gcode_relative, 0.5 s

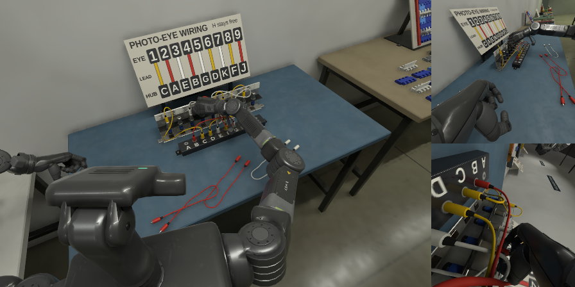R 744 -196 127, 91 11 -40, -7 99 10, 2, tips 16 34 107, 18 56 109, 7 46 63, -10 43 55, -22 42 51. L 431 269 162, -27 -39 -88, -82 57 0, 8, tips 17 -30 106, 18 -64 108, 6 -43 74, -10 -40 66, -21 -40 59. Base. Camera -99 -124 785, 67 -10 -74, -21 -98 -6

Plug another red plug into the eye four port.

T1 G91 G1 X-1.0 Y2.6 Z-4.3 A1.0 B0.0 C0.0 S0.0
M100 (base) -0.2 0.0 0.0
